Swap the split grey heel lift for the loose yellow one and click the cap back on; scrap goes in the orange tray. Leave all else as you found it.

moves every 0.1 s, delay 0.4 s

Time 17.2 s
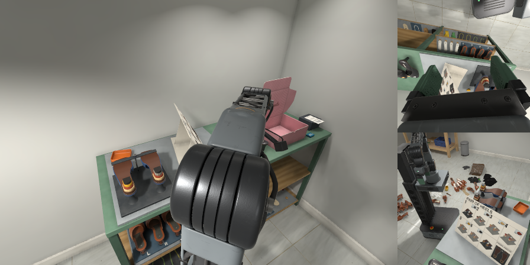C532 R537597367500600500435501424094e506543288

hold
B501500495
B502500483
B504500466
R501500500 B506500451
B508500440
B509499433
B509499430
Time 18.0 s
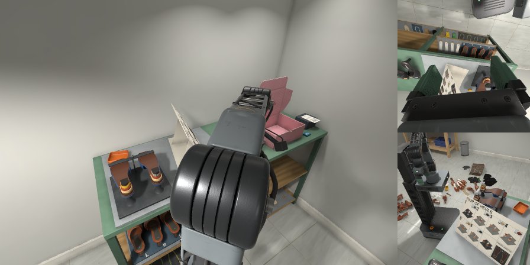C532 R537597367500600500435501424094e506543288

B509499433
B508500441
B507500452
B505500466
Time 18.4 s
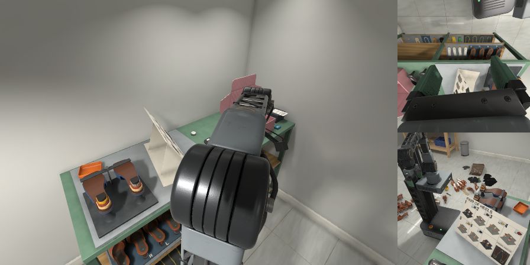C532 R537597367500600500435501424094e506543288

B502500482
B504500496
R499500500 B515500503
B529500505
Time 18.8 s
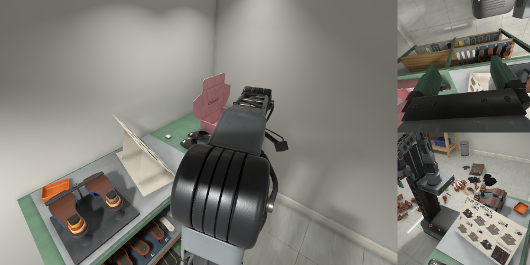C532 R537597367500600500435500424094e506543288

B543500506
R499500501 B552500506
B557500507
R500500500 B558500507
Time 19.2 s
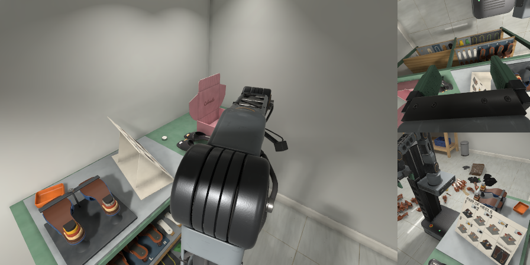C532 R537597367500600500435501424094e505543288

B556500507
B550500506
B539500505
B525500503
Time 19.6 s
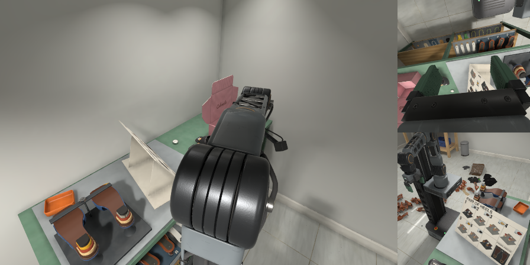C532 R537597367500600500435501424094e506543288

B511500501
hold
hold
hold
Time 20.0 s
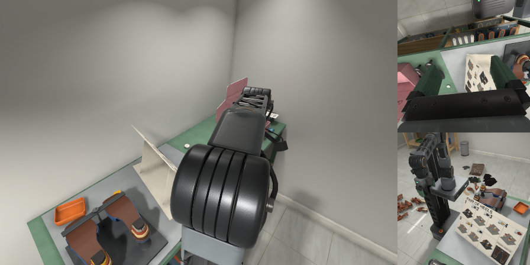C532 R537597367501600500435501424094e506543287

hold
hold
R492504497500496500460
R482508494500491500460
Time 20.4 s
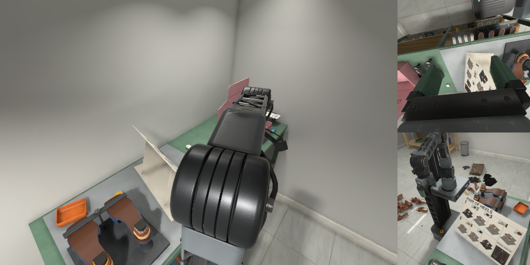C532 R537597367500600500435501424094e506543288

R470513491500485500460
R462517488500480500500
R457520486500477500463
R455521485500476501500
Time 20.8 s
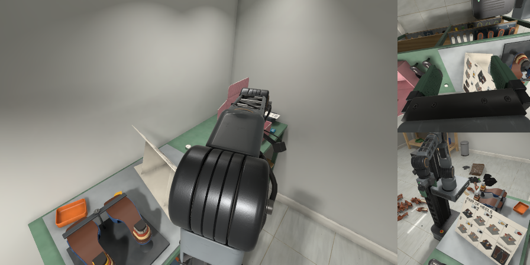C532 R533599366500600500440500420094e505543286

R454521485500476501500
R454521485500476501500
R454521485500475500500
R455521486500476500500
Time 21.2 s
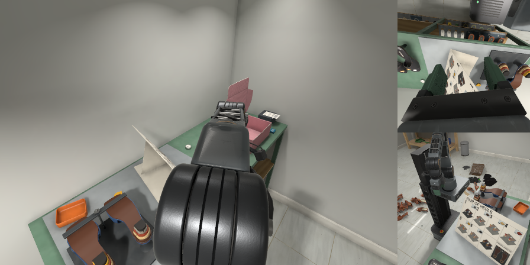C532 R518606361501600500464501407067e502543279

R455521486500476501500
R455521486499476501500
R455521485499476501500
R454521486500476501500
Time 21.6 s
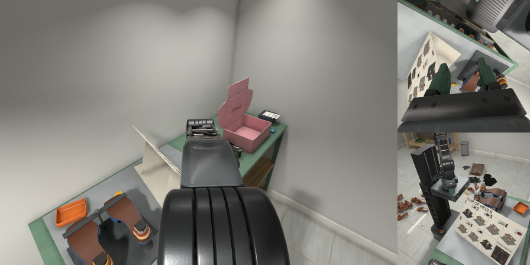C532 R495617354501600501505501400052e503543272

R454521486500476501500
R455521486500476501500
R456521486500477501500
R459518488500479501500
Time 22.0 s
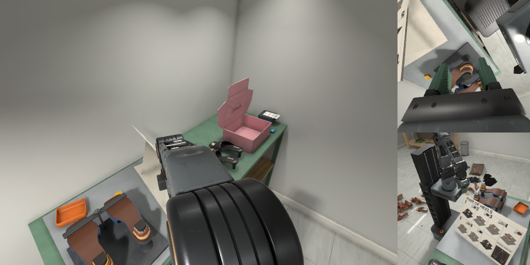C532 R476626348501600500540500409052e505543275

R468514491499483501500
R478510494499489501500
R489505497500495501500
hold
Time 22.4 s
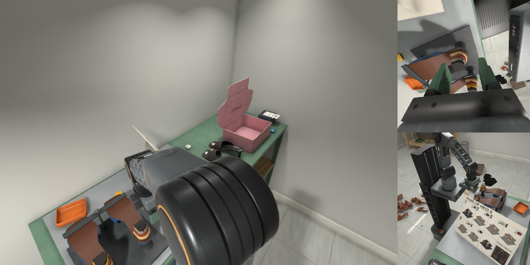C532 R459634342500600500566500425052e503543280

R500500500500500500500
hold
R499501501
R499506501
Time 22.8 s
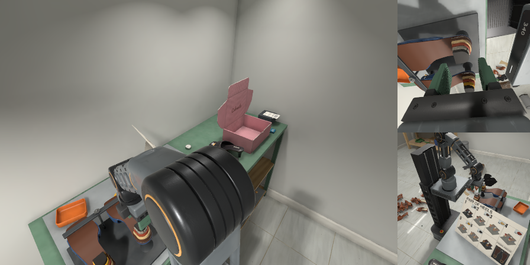C532 R451637340500600500576500435052e499543285

R500512502
R500518502500501500500
R499521502
R499518501
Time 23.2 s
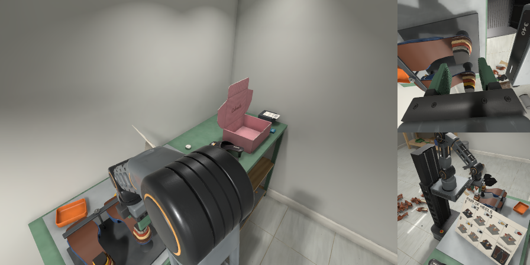C532 R451639340500600500576500435052e498543286

R500512500
R500506500
R500502500
hold
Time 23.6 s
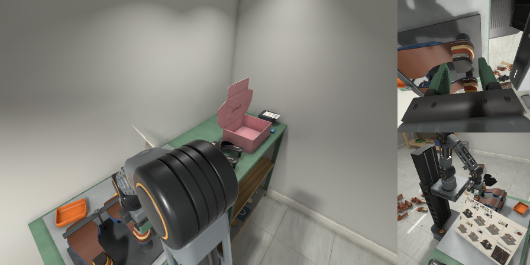C532 R451647341500600500575500434052e494544290

hold
R500500500500500500460
R500500500500500500460
R500500500500500500460
R500500500500500500460
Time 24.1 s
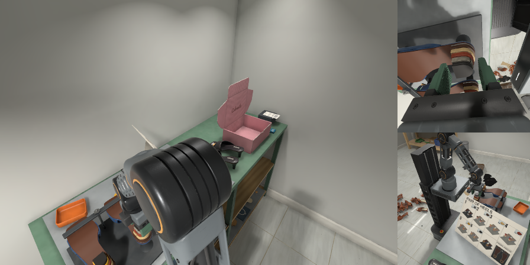C532 R450648341500600500575500434052e493544291

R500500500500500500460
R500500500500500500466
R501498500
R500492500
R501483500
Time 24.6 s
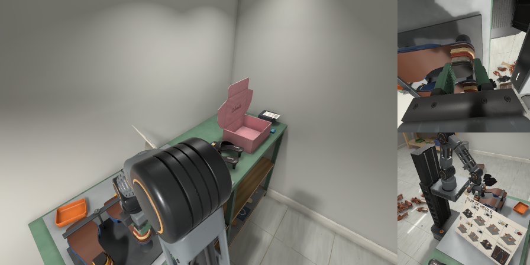C532 R450648341500600500575500434033e493544291

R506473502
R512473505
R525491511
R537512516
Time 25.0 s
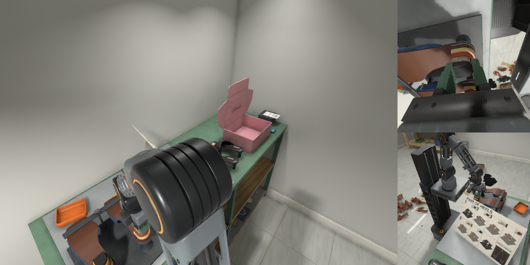C532 R451647341500600500575500434032e494544290

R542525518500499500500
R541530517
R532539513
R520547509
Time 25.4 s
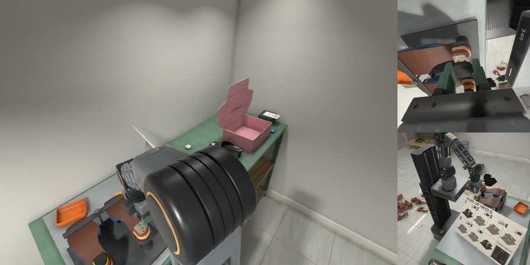C532 R459639344500600500575500434033e499543286

R509552504
R503553501
R501548499
R500540499
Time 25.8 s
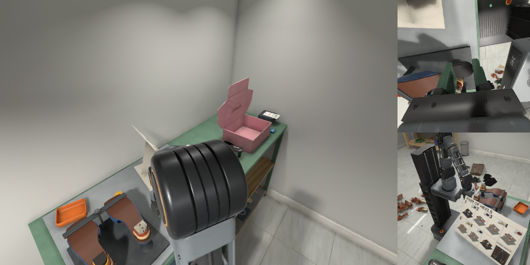C532 R474654351499600500576500435032e496545297

R500527499
R500517500
R500508500
hold
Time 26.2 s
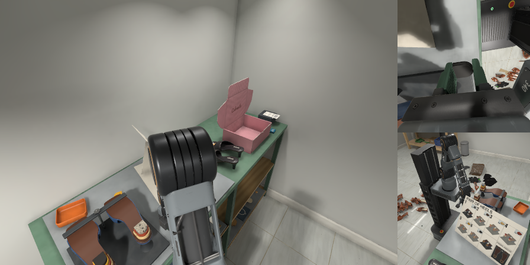C532 R475675351500600500576500435032e490552314

hold
R500502499
R500504499500500499500
hold
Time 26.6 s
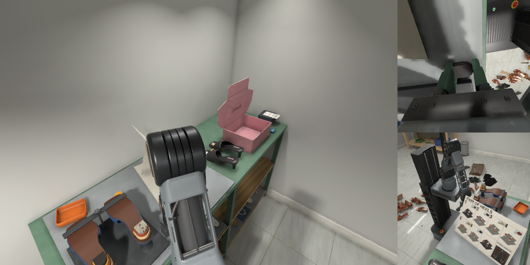C532 R475682351500600500576500435032e488554318

hold
hold
R500500500500500500500
hold
hold
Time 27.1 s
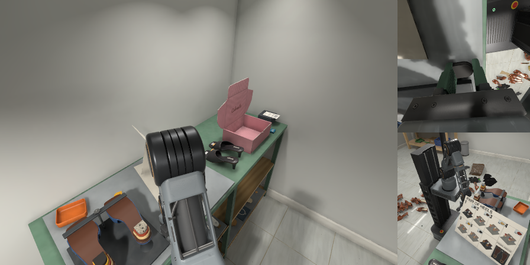C532 R475682351500600500576500435032e488555318

hold
R500500500500500500521
hold
hold
hold
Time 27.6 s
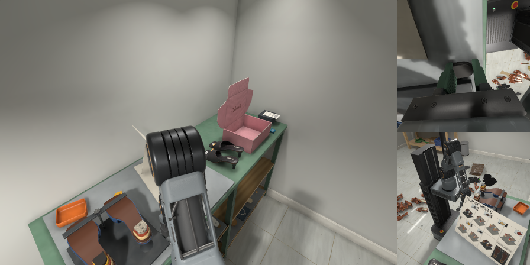C532 R475682351500600500576500435032e488554318

hold
hold
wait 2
R500497500
R500491500
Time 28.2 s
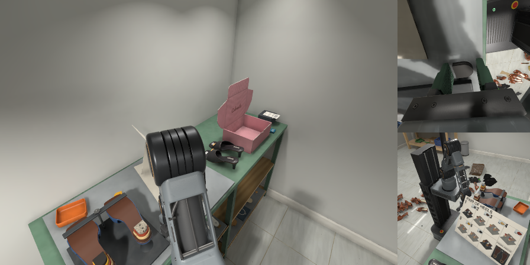C532 R475682351500600500576500435053e488554318

R499481500
R499468500
R500457500
R500452500499500500500
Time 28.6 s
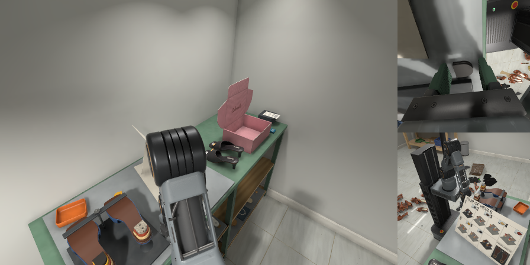C532 R475680351500600500576500435053e489553317

R498451499
R492451497
R483456493
R471466489
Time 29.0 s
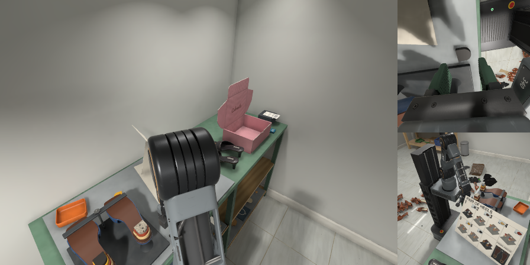C532 R475663351500600500576500435053e494546302

R462478485
R459490483500501500500
R462497484
R471500488
